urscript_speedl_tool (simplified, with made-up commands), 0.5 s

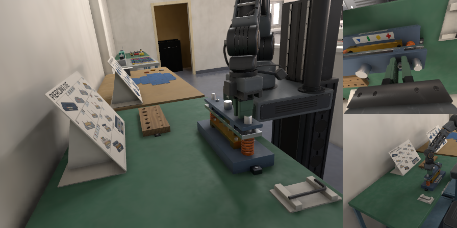R 175 227 576, 0 100 0, 24 0 -97, 12. Base. Camera 371, -4 34 94, 99 11 0

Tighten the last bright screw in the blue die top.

speedl(in_tool([0.000, 0.006, 0.000, 0.00, 0.00, 1.09]), a=5)
rq_move(182)
set_base([0.000, 0.000, 0.000])
